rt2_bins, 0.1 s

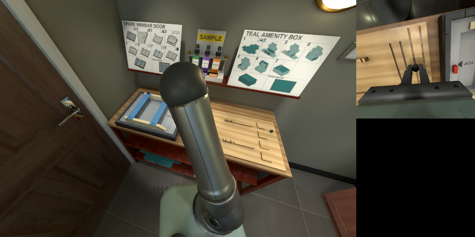R 491 1 114, 0 -1 -100, 44 90 0, 17. Base. Camera 10 145 697, 65 -4 -75, -6 -100 0

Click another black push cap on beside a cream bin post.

0 133 150 128 128 128 128 255 128 128 128
